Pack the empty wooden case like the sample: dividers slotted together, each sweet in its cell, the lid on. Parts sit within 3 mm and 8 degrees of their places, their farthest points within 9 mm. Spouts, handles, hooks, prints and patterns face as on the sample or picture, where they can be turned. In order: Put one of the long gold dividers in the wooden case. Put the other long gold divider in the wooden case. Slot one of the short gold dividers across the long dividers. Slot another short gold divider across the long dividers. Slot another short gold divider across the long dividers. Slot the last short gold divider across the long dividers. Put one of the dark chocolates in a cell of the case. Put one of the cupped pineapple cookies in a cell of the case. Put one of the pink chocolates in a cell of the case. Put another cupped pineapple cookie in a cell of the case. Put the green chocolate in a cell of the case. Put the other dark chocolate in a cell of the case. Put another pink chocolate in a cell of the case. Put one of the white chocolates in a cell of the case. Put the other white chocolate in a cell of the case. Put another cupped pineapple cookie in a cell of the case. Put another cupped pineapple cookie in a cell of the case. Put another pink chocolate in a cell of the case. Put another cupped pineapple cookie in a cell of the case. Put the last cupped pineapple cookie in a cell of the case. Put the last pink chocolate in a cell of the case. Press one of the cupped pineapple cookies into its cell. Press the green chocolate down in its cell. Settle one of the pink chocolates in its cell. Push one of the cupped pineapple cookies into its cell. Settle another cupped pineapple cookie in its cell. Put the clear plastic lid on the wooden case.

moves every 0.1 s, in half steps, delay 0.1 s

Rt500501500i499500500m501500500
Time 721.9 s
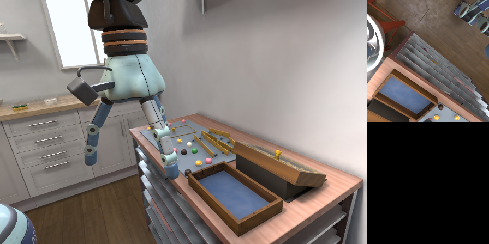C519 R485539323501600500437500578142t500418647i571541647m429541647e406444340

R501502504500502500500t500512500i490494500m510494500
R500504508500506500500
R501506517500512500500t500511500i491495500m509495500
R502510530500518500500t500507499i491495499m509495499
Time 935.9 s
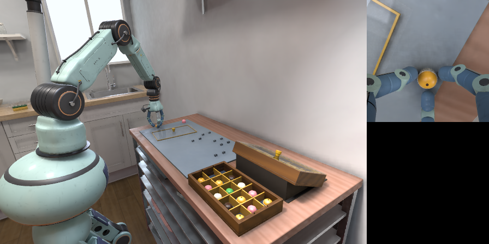C519 R456602538500600500464500593031t500477646i520512647m480512647e434478480

hold
Rt500505500i495497500m505497500
Rt500505500i495497500m505497500
Rt500501499i497498498m503498498
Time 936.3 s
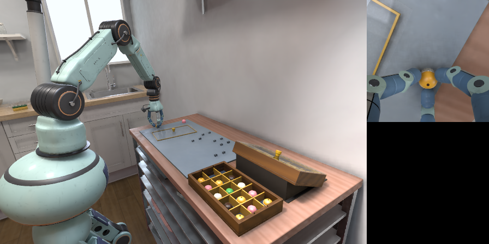C519 R456601538500600500464500593020t500483647i516509648m484509648e434478480

Rt500504498i493496496m507496496
Rt500506496i491495494m509495494
hold
Ri492496496m508496496
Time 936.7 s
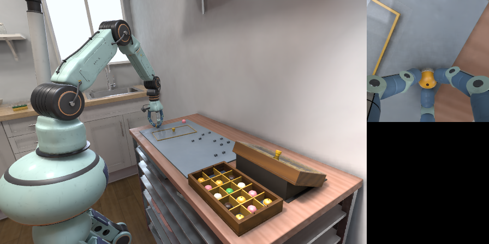C519 R456602538500600500464500593018t500483646i515508646m485508646e434478480

hold
hold
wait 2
R500496500
R500486500
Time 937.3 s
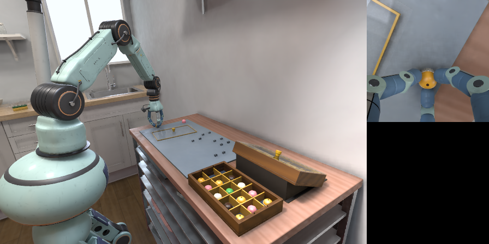C519 R456601538500600500464500593018t500483646i515508646m485508646e434478480

R502470496500502500500
R505454489500504500500
R516454468500512500500
R531462443500520500500
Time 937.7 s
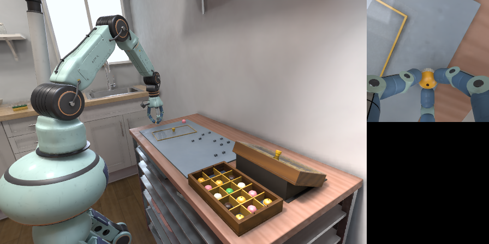C519 R458593534500600500468500595018t500483646i515508646m485508646e433472475

R544474425500528500500
R549488411498534500500
R552498406498536500500
R552500406498536500500
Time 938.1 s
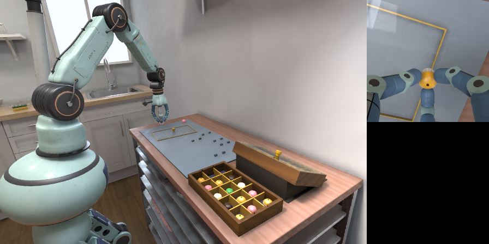C519 R468590515500600500492500600018t500483646i515508646m485508646e437464464

R552500406500536500500
R552500404500536500500
R554500402498536500500
R554498404498536500500
